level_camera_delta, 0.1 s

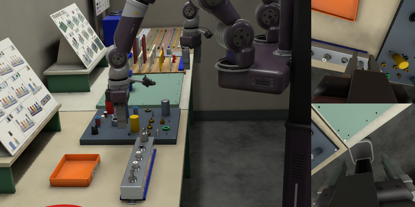R 126 493 1788, 0 100 0, 51 0 86, 94. L -139 551 1317, 0 100 -1, 4 1 100, 30. Base. Camera 648, -2 35 94, 100 6 0

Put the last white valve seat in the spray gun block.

R500500500500500500500 L480502550501502500500 B500500500
